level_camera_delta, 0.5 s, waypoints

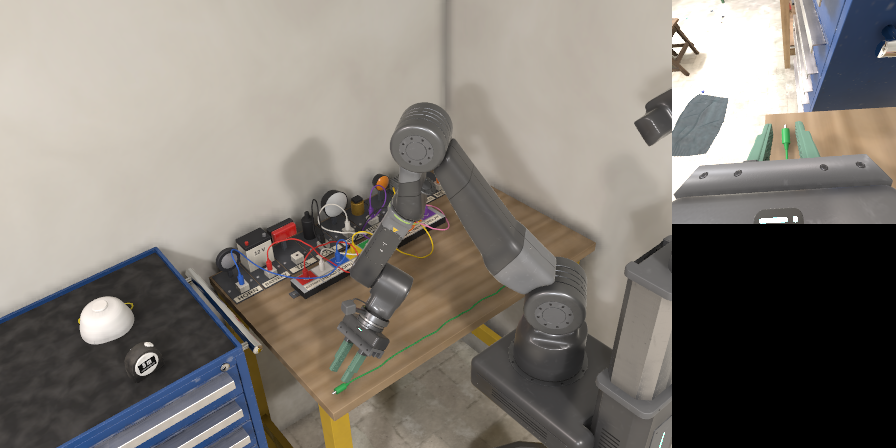R -97 1145 1003, -57 70 -43, -60 0 80, 32. Base. Camera 1205, -6 59 80, 100 9 0

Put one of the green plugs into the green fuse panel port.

R498507499499502502500 B500500500
